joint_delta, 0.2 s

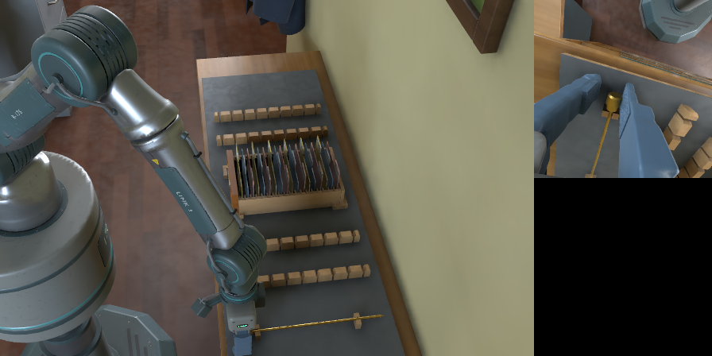R joints 43 39 110 1 31 -37, 406 -346 25, 0 2 -100, 13 99 2, 32. Torso joints 221. Base. Camera 305 -898 1041, 18 66 -73, 97 -26 1

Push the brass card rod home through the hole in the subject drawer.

R499500500496499504500 B500500500
